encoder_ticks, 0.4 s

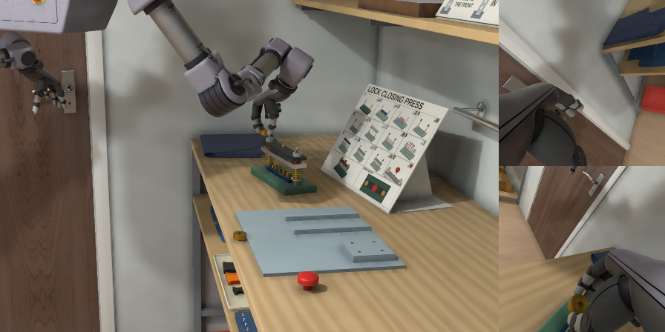R joints 11 31 98 66 -91 -61, 463 -344 155, 0 0 -100, 33 94 0, 22, tips 15 28 124, 22 66 125, 5 65 125, -12 43 56, -28 40 51. L joints -34 33 137 11 -64 26, 320 340 175, 0 0 -100, -100 0 0, 96, tips 15 12 123, 26 -105 124, 5 -106 125, -16 -106 122, -40 -102 103. Torso joints 605. Base. Camera -1264 -1224 589, 85 46 -27, 48 -88 1
2174,2406,3158,2800,1016,1355,22,15,28,124,22,66,125,5,65,125,-12,43,56,-28,40,51,1663,2419,3605,2175,1324,2344,96,15,12,123,26,-105,124,5,-106,125,-16,-106,122,-40,-102,103,605,0,0,2048

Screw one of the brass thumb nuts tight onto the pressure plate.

2365,2294,2942,2713,849,1116,7,16,44,120,21,57,122,5,57,122,-12,43,56,-27,40,50,1662,2421,3605,2177,1326,2346,96,15,12,123,26,-105,124,5,-106,125,-16,-106,122,-40,-102,103,605,0,0,2048
